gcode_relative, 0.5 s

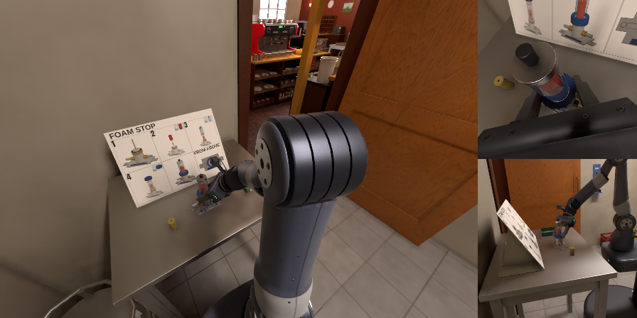R 467 51 64, 51 54 -67, 73 -69 -1, 54. Camera 17 115 581, 70 -33 -63, -43 -91 0

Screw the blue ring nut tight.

G91 G1 X1.5 Y-1.9 Z-0.6 A-0.4 B0.2 C-52.3 S44.7
